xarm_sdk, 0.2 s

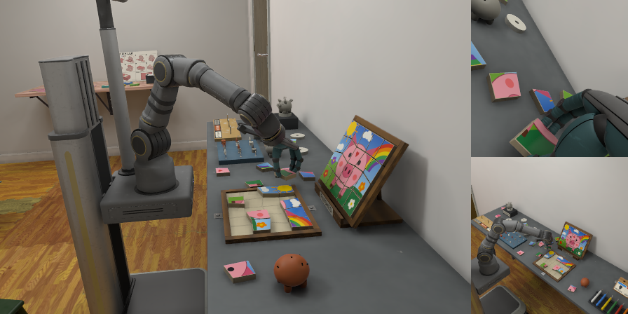R 453 -245 48, -1 1 -100, 89 45 0, 34, tips 13 15 104, 20 62 105, 6 61 105. Base. Camera 259 -1147 420, 6 94 -33, 100 -8 -5
arm.set_servo_cartesian([453.4, -244.6, 48.2, -179.9, -0.6, 116.8])
arm.set_gripper_position(356)
arm.move_thumb(13.0, 15.0, 104.3)
arm.move_index(19.7, 61.6, 105.3)
arm.move_middle(5.6, 61.2, 104.7)
base.move(0.0, 0.0, 0.0)

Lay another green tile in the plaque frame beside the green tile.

arm.set_servo_cartesian([401.0, -292.8, 48.0, -179.9, -0.6, 106.8])
arm.set_gripper_position(204)
arm.move_thumb(13.8, 26.5, 102.6)
arm.move_index(19.4, 56.7, 104.3)
arm.move_middle(5.5, 55.6, 103.1)
base.move(-0.1, 0.1, 0.0)
